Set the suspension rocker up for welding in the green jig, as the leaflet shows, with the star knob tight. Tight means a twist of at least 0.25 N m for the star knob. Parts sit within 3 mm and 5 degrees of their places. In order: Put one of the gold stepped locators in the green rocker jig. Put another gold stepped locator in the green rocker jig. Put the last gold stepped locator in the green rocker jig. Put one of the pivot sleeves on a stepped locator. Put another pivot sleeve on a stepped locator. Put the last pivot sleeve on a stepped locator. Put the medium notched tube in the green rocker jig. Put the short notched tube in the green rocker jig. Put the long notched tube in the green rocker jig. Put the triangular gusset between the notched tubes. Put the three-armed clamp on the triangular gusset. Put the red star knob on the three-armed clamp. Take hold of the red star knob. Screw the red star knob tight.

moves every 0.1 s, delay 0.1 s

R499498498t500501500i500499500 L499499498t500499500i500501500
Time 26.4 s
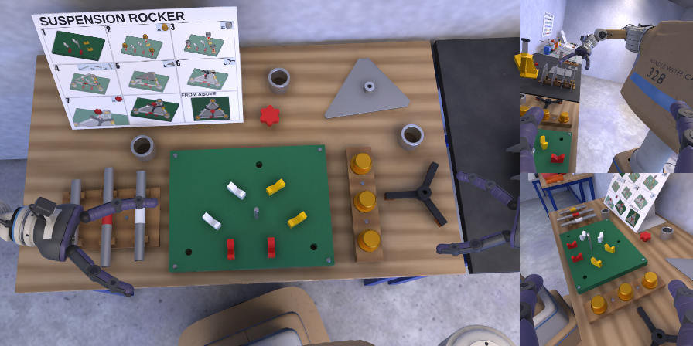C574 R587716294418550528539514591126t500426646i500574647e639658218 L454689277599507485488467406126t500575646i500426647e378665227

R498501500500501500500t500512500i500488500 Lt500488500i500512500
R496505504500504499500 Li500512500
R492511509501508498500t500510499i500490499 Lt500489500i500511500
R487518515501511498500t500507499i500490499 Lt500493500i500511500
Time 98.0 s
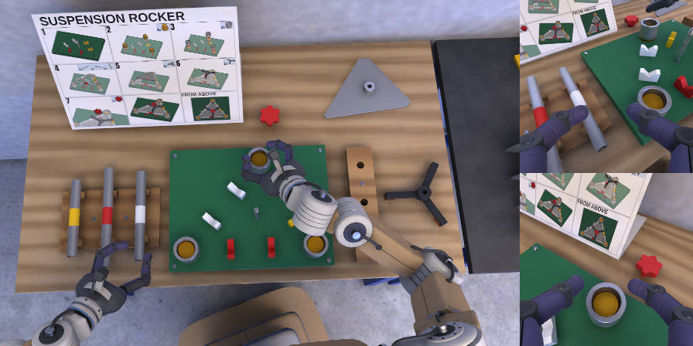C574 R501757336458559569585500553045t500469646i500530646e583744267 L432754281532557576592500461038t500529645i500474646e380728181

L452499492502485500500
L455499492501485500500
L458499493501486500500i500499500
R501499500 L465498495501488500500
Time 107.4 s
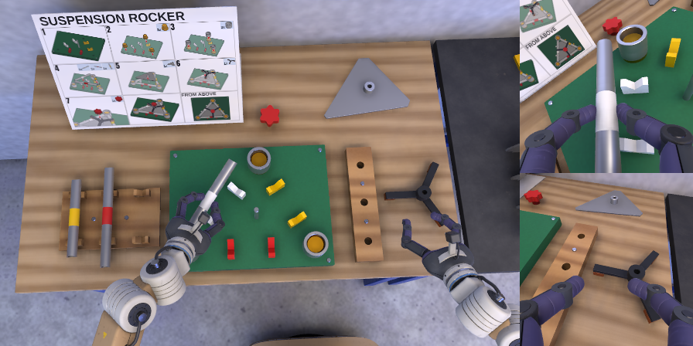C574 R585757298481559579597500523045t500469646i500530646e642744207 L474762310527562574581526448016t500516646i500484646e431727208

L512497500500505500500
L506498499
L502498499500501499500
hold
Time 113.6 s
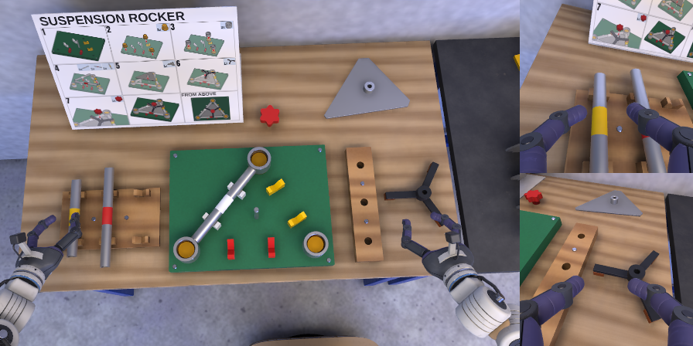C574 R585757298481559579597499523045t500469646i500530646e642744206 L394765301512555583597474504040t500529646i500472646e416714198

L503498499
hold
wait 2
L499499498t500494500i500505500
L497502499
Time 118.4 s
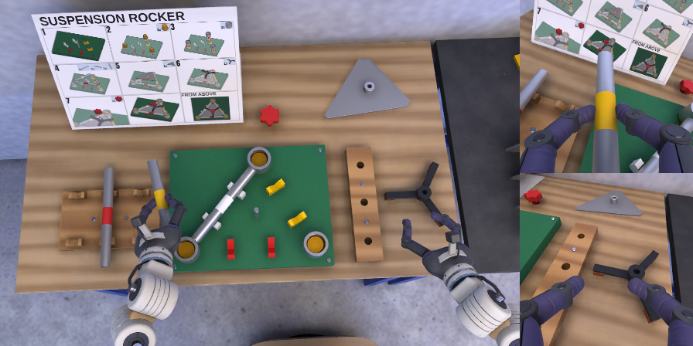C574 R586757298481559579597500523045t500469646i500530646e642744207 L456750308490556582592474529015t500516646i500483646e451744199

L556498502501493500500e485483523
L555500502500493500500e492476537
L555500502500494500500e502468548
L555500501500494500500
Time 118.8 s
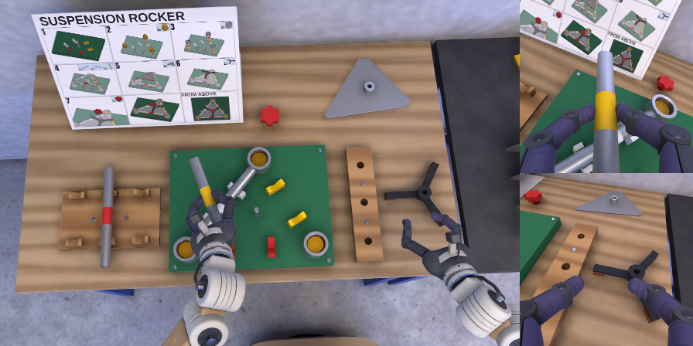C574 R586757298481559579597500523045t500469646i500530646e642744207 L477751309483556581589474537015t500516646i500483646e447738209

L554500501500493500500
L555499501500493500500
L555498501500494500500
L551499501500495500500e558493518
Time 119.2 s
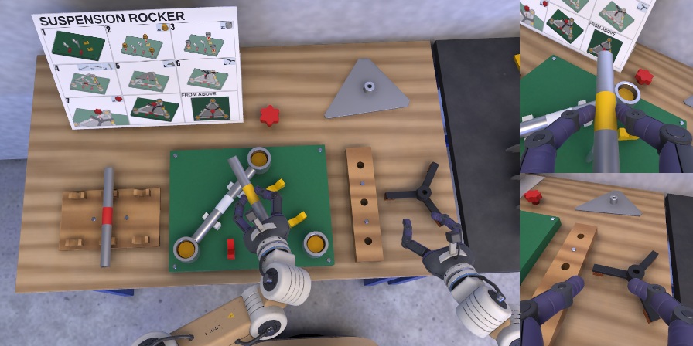C574 R586757298481559579597500523045t500469646i500530646e642743207 L503751311473555579585474547015t500516646i500483646e463722232

L541503500500496500500e554500507
L528512499500497500500e542507496
L516521499500498500500
L506522498
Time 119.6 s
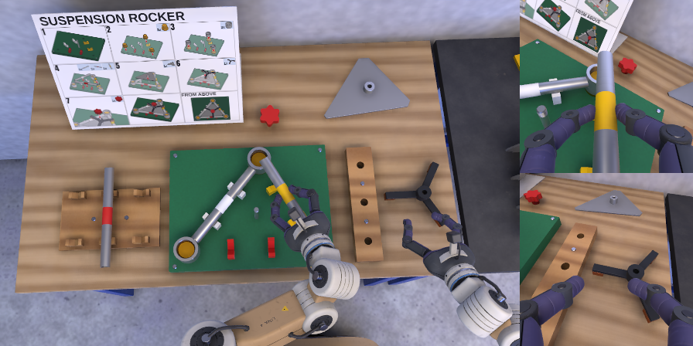C574 R586757298481559579597500523045t500469646i500530646e642744207 L516757312469555577582474551015t500516646i500483646e482723232

L501518498
L499510498
hold
hold
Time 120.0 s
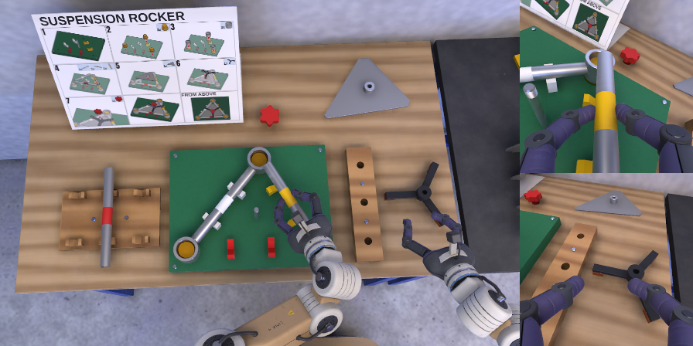C574 R586757298481559579597500523045t500469646i500530646e642744207 L517762311469555577582474551015t500516646i500483646e484726230

hold
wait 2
L497498498
L496498498
hold
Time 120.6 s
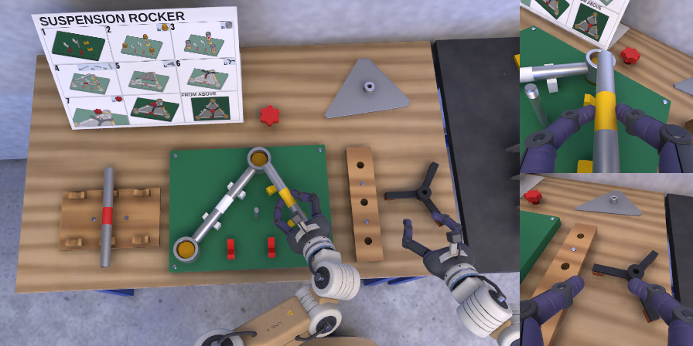C574 R586757298481559579597500523045t500469646i500530646e642744207 L516762311469555578582474551015t500516646i500483646e483726230

hold
L499500499498499498500
L499501499496499497500
L499502499495500497500
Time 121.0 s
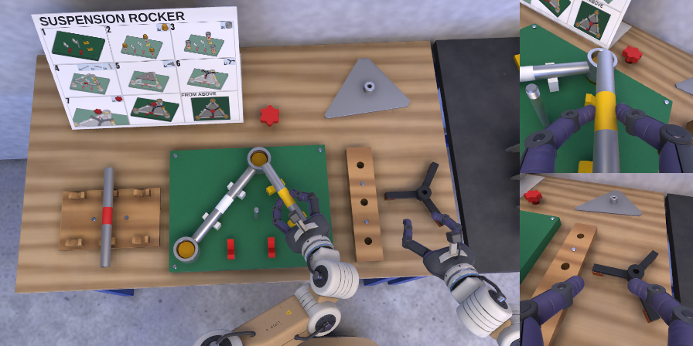C574 R586757298481559579597500523045t500469646i500530646e642744207 L516763311469558575581474553015t500516646i500483646e483727229

L500502499496500497500
L500503499
L499504499
L498504499
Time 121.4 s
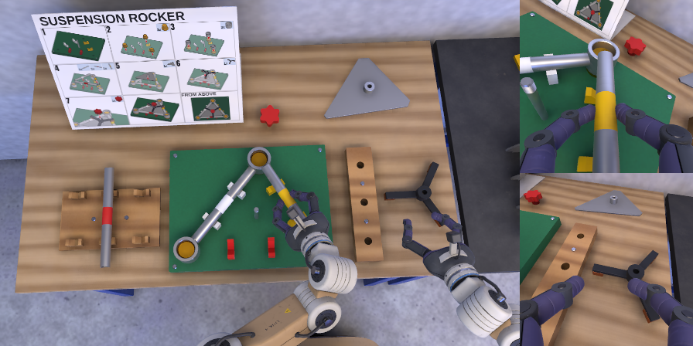C574 R586757298481559579597500523045t500469646i500530646e642744207 L516765312471562573580474554015t500516646i500483646e484728228

L498504500
L499505499
L499506498502500501500e508505495
L499509498504500502500e511506493
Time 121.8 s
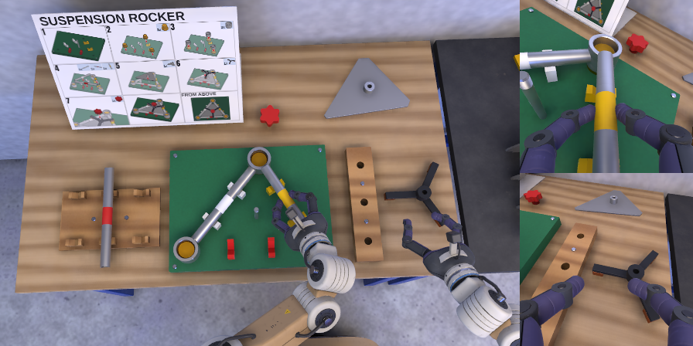C574 R586757298481559579597500523045t500469646i500530646e642744207 L516768312471561573580474554015t500516646i500483646e485730227

L500511498505500503500
L500510498
L499508498
L498505498
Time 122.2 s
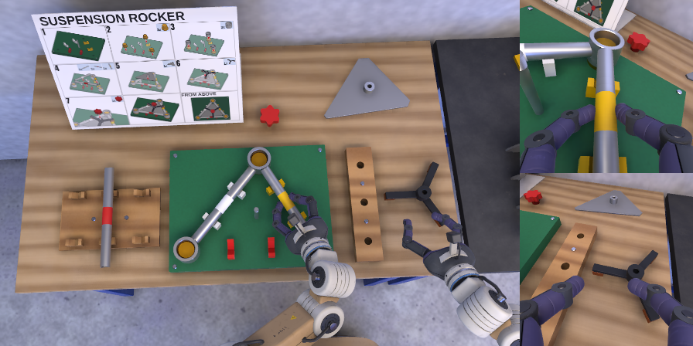C574 R586757298481559579597500523045t500469646i500530646e642744207 L516773312469557576581474552015t500516646i500483646e489732224

L499503498
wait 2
Lt500490497i500515494
Lt500497499i500505498
Lt500501500i500499500
Lt500503500i500497500
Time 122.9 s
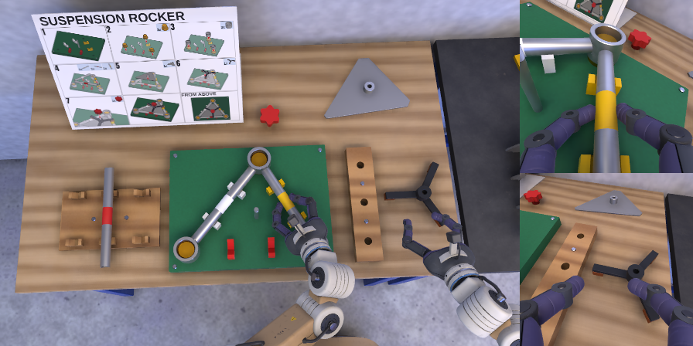C574 R586757298481559579597500523045t500469646i500530646e642744207 L516774312469557576581474552018t500517646i500483646e489732223

Lt500504499i500495500
Li500496500
Lt500502500i500498500
Lt500502500
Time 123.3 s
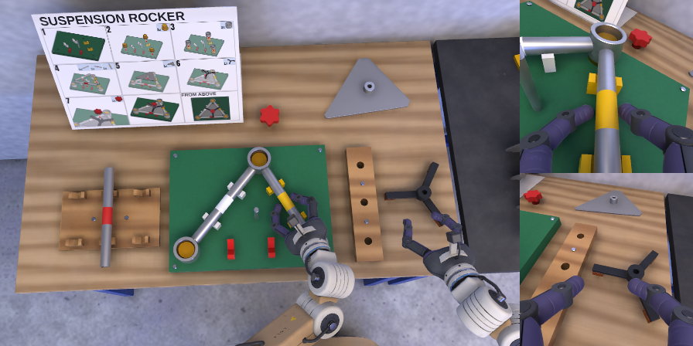C574 R586757298481559579597500523045t500469646i500530646e642744207 L516775312469557576581474552026t500521646i500479646e489732223

L499497499t500503500i500498500
L499491499t500503500
L499481499i500498500
L499466499
L498454499t500505500i500495500
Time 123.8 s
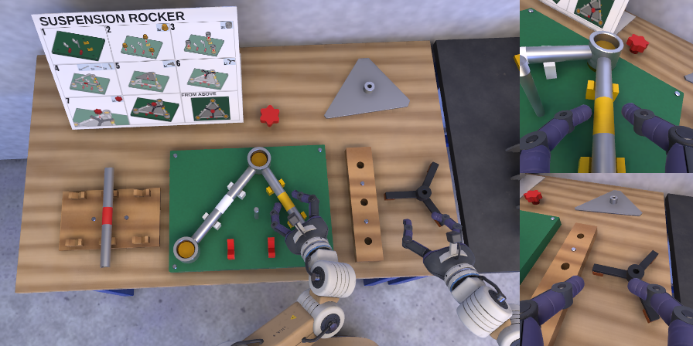C574 R586757298481559579597500523045t500469646i500530646e642744207 L516767312469557576581474552031t500524646i500477646e487730226

L497454498500500501500i500495500
L493462496500501502500e484479518
L482474492500505503500e467485513
L469487487499510505500
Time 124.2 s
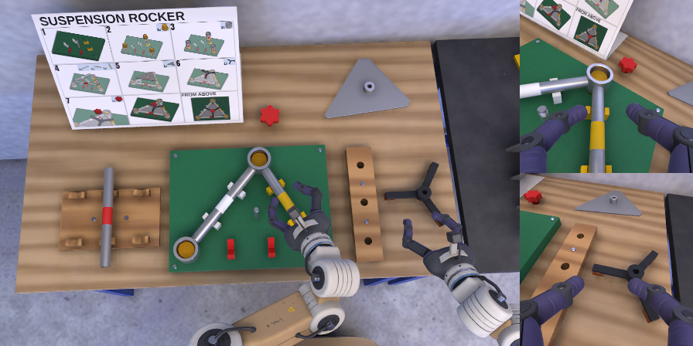C574 R586757298481559579597500523045t500469646i500530646e642744207 L513751311471556578584476549040t500529646i500472646e478721234

L457496481499513507500
L451499477499516508500
L453500478498516508500
L455501479499515508500
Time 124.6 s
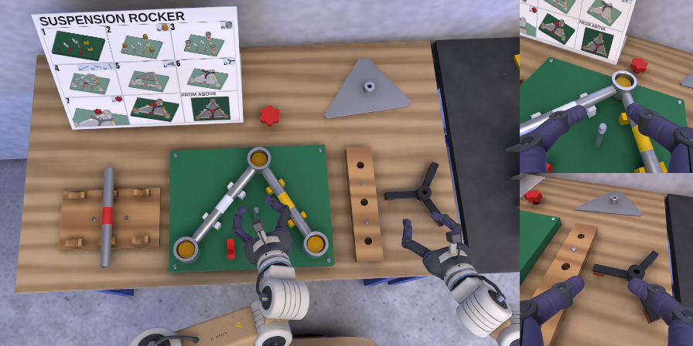C574 R586757298481559579597500523045t500469646i500530646e642744206 L494751303483555581595486529041t500529646i500472646e451725226

L461502482500513507500e470542436
L465504484501511507500e485543430
L468505487501510506500e502538432
L471505488501509505500e513530443
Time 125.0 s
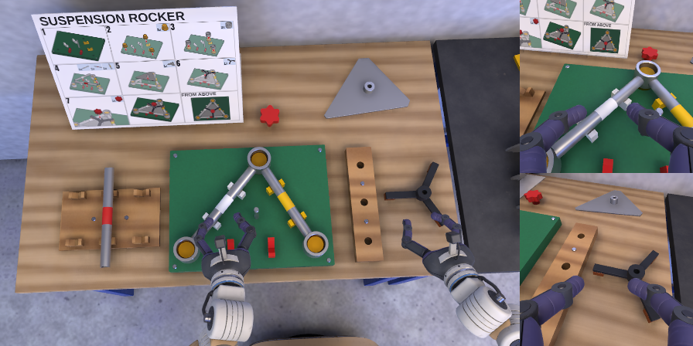C574 R586757298481559579597500523045t500469646i500530646e642744207 L479752297492555583599495512041t500529646i500472646e444741199

L475504488500508505500e518522458
L484502491500505503500e515512478
L493501496
hold
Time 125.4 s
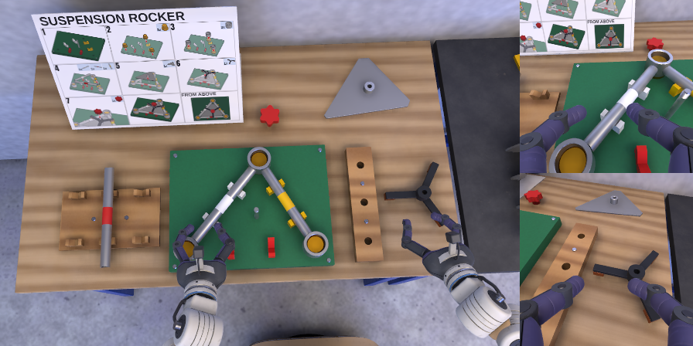C574 R586757298481559579597500523045t500469646i500530646e642744207 L472754293496555584600500505041t500529646i500472646e449747187

L500499499
hold
B502500502
B507502508
B515504518
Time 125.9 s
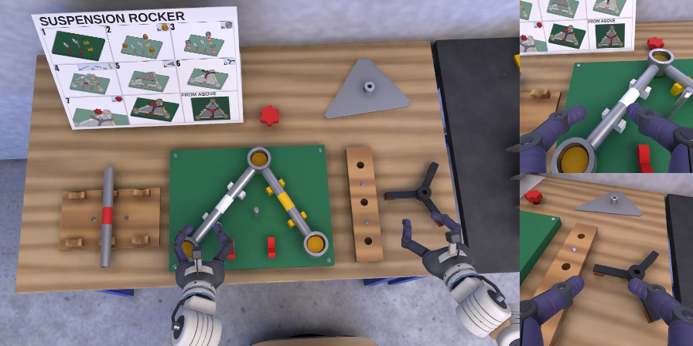C574 R585757298481559579597500524045t500469646i500530646e642744207 L471754293496554584600500505041t500529646i500472646e449748186

B523507527
B531509536
B536511542
B540512547
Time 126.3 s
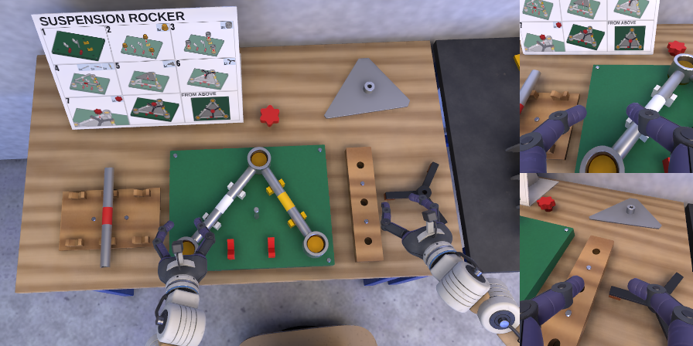C574 R569757313474559576595500533045t500469646i500530646e632744231 L456754297488554583599500514041t500529646i500472646e443748189

B542513550
B543514552
B543514551
B541513548
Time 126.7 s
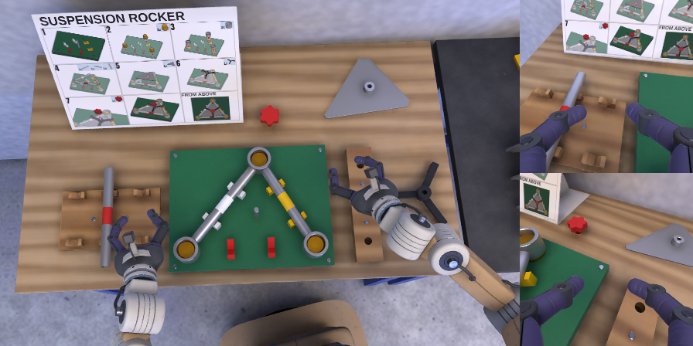C574 R544757330464559572589500545045t500469646i500530646e620744254 L434754300477555581596500527041t500529646i500472646e436748190

B538512544
B533510539
B526508531
B519505522
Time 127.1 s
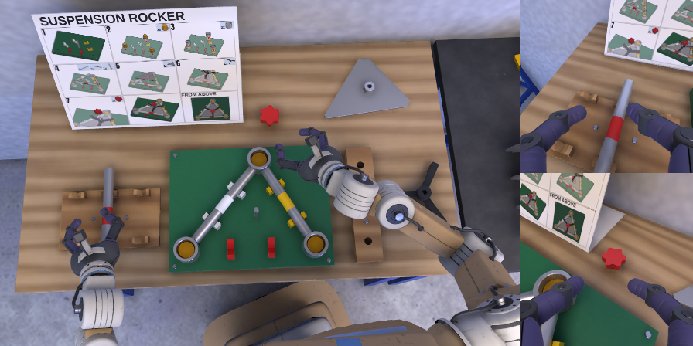C574 R514757345454559566582500557045t500469646i500530646e598744283 L409754299466555577591500541041t500529646i500472646e427748191

B511503512
hold
hold
hold
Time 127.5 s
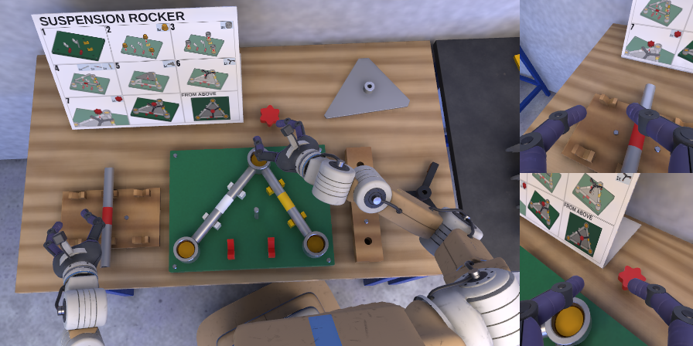C574 R507757348452559565580499560045t500469646i500530646e595744286 L404754298464554575590500544041t500529646i500472646e426748191

hold
hold
hold
hold
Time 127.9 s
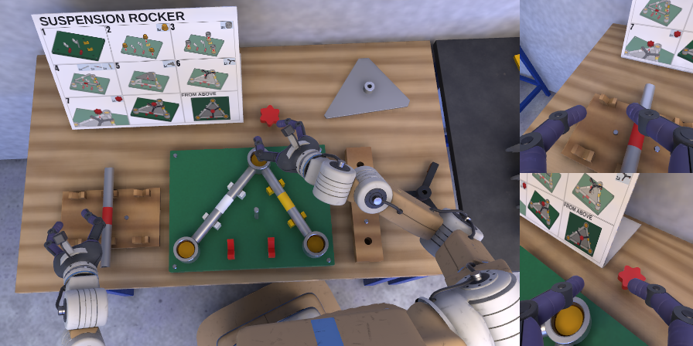C574 R507757348452559565580500560045t500469646i500530646e595744286 L404754299463555575590500544041t500529646i500472646e426748191

L503499500499502501500
L505501501498505503500
L508502502496509505500
L512504503495512507500
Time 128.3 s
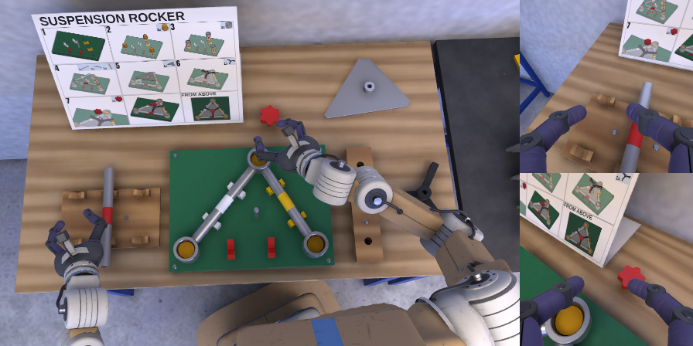C574 R507757348452559565580500560045t500469646i500530646e595744286 L405755299465555576591502540041t500529646i500472646e426748192

L514507504494514508500
L514511504493515508500
L514516504493515508500
L514519504494513507500
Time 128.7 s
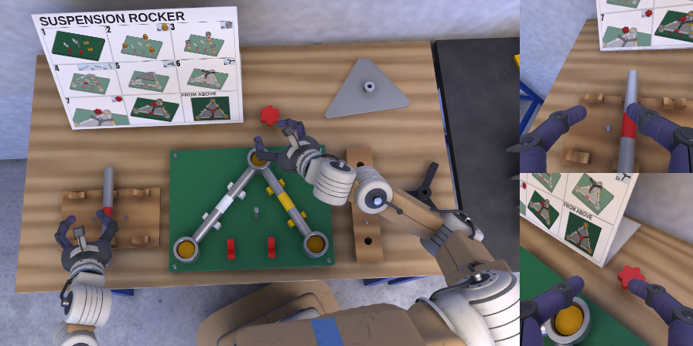C574 R507757348452559565580500560045t500469646i500530646e595744286 L411759301475559577597518518041t500529646i500472646e427748194

L510515503495510505500
L506509501497507503500
L504504500
hold
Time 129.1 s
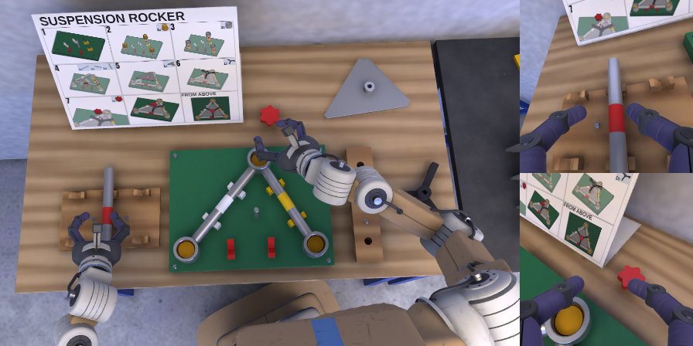C574 R507757348452559565580500560045t500469646i500530646e595744286 L415765302481562576597525504041t500529646i500472646e426747194

L501499499500500500500
hold
Lt500496500i500505500
L503500500
L505503500t500496500
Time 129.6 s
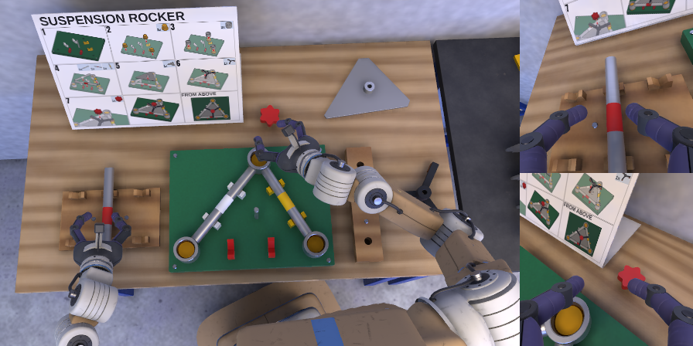C574 R507757348452559565580500560045t500469646i500530646e595744286 L416766303481562576597526503035t500526646i500475646e426748194

L504511501i500504499e497499498
L501518503500500501500t500494498i500510497e496498497
L497522504t500498500i500503500e498499498
L495523503t500495499i500507498
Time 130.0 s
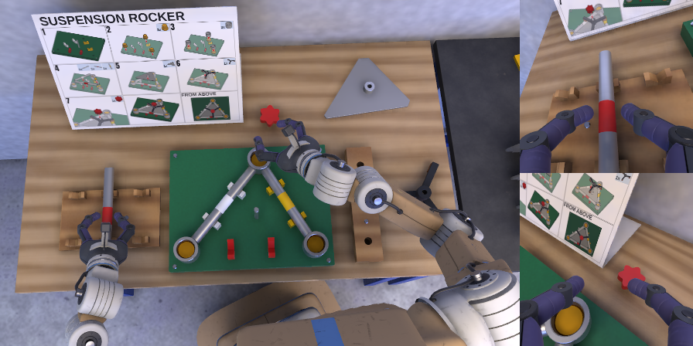C574 R507757348452559565580500560045t500469646i500530646e595744286 L416773304481562576596526503023t500521645i500482645e425747193

L495517502t500502502i500495502
L497510501t500502501
L499504500t500503501
hold
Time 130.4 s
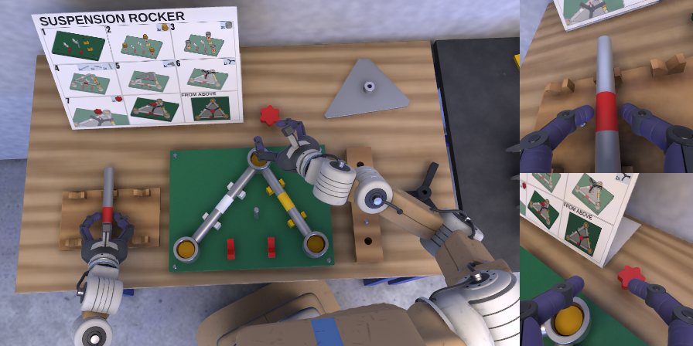C574 R507757348452559565580500560045t500469646i500530646e595744286 L414779305481562576596526503028t500523646i500478647e425747193

hold
Lt500495500i500505500
hold
Lt500495500i500505500
Lt500495500i500505500
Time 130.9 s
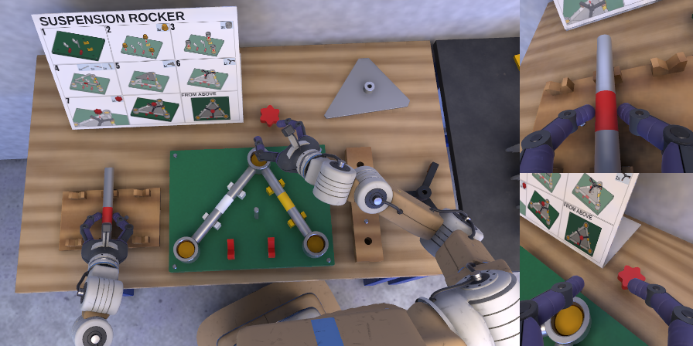C574 R507757348452559565580500560045t500469646i500530646e595744286 L414779305480562576596526503020t500518646i500482647e425747193

Lt500495500i500505500
Lt500497499i500504498
Lt500493497i500512495
Lt500488495i500519492
Lt500487494i500519492
Lt500486494i500520492
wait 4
L501498499
hold
hold
L501491500
L502482500
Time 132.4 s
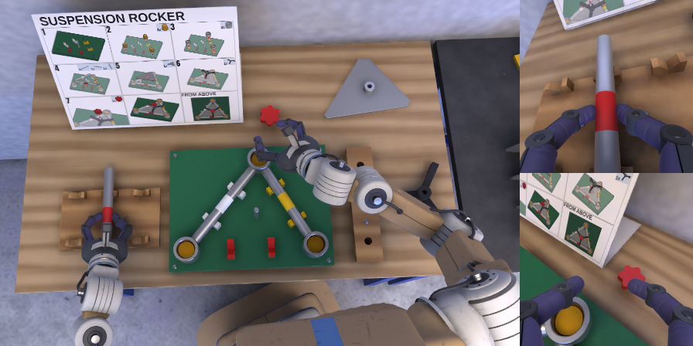C574 R507757348452559565580500560045t500469646i500530646e595744286 L414778305480562576596526503016t500516646i500484646e425747193

L502468499
L504456499500502500500e498498515
L509451498500505500500e499496526
L514452497500508500500e491490535
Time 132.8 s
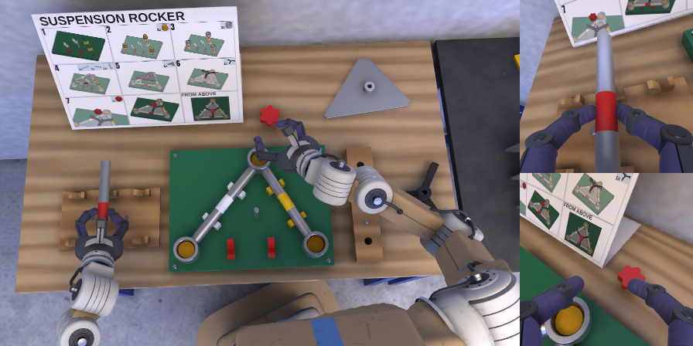C574 R507757348452559565580500560045t500469646i500530646e595744286 L416764305482562577596526501016t500516646i500484646e425747196

L520462494500512500500e482484532
L525477492499515500500e474480520
L529489491498517499500e471480507
L531497491498519499500e474482498
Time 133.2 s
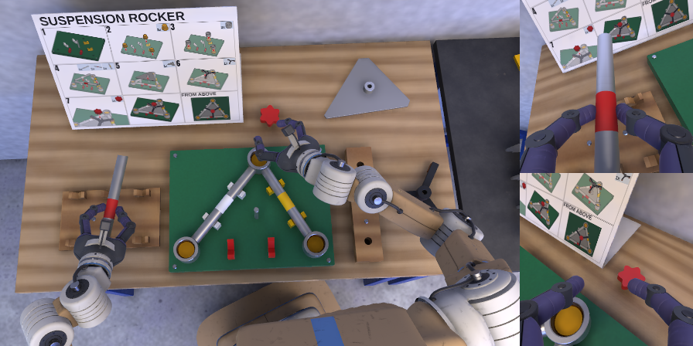C574 R507757348452559565580500560045t500469646i500530646e595744286 L428751302499562579594527481016t500516646i500484646e416740206

L532499492499519500500e478484495
L532499492500519500500e479484496
L532498492500519499500e481484498
L532498492499520499500e488488502
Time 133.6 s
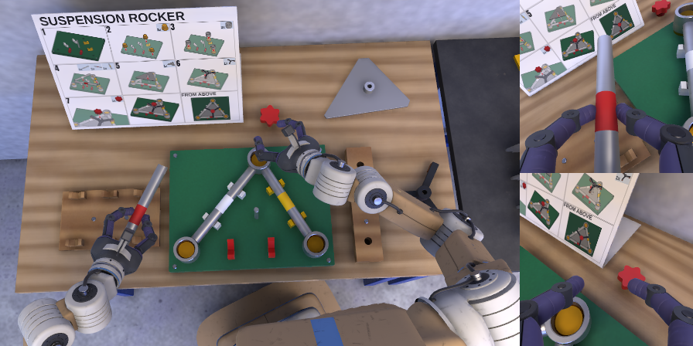C574 R507757348452559565580500560045t500469646i500530646e595744286 L442751299520562576585527455016t500516646i500484646e407733204

L532498492500520500500e496493506
L533499492500519500500e496494507
L533499492500519499500e494491510
L532498492500519499500
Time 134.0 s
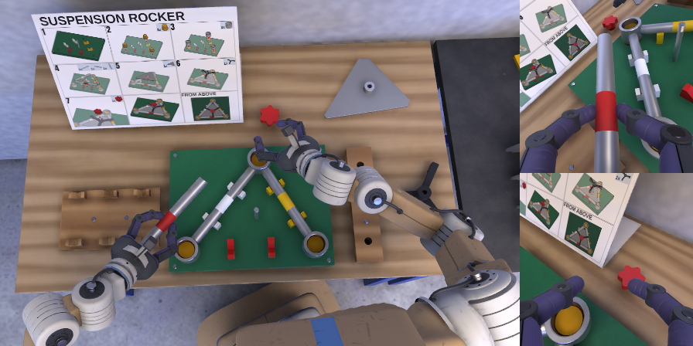C574 R507757348452559565580500560045t500469646i500530646e595744286 L456751296541562567569527433016t500516646i500484646e405730207

L532498493500519500500e500494515
L533498493500519500500e499491518
L533498493499519500500e501492519
L532498493499518499500e502491520
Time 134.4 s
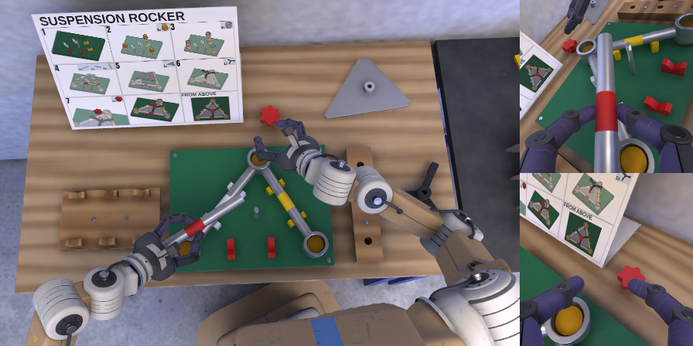C574 R507757348452559565580500560045t500469646i500530646e595744286 L469751293556563555551526418016t500516646i500484646e405728212

L532498493500519499500e502489521
L532499492500519500500e506492523
L532501493500518500500e510494524
L532506493500518500500e509493523
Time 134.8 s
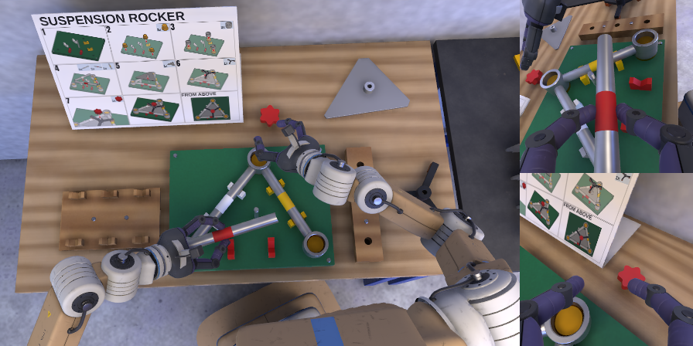C574 R507757348452559565580500560045t500469646i500530646e595743286 L483751290569562537527526407016t500516646i500484646e407725221

L527516494500516500500e510497518
L522523495500513500500
L514520496500508500500
L508514497500504500500
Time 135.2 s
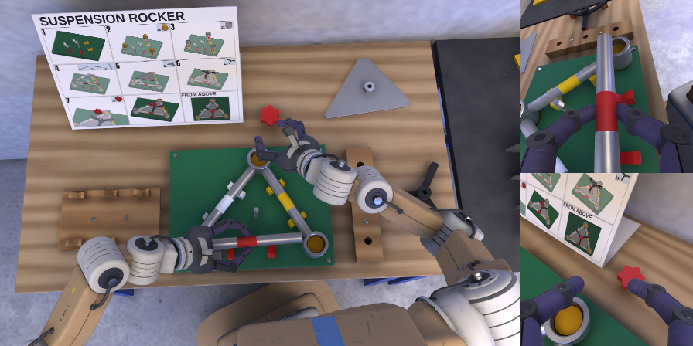C574 R507757348452559565580500560045t500469646i500530646e595744286 L495760287576562520505525403016t500516646i500484646e413725229

L503506498
L501501498
hold
hold
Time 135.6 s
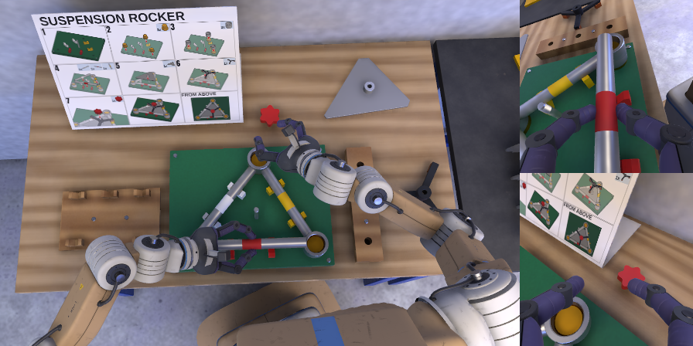C574 R507757348452559565580500560045t500469646i500530646e595744286 L496762287576562519504525403016t500516646i500484646e414726229

hold
hold
L499499499500500502500
L499501499501500504500
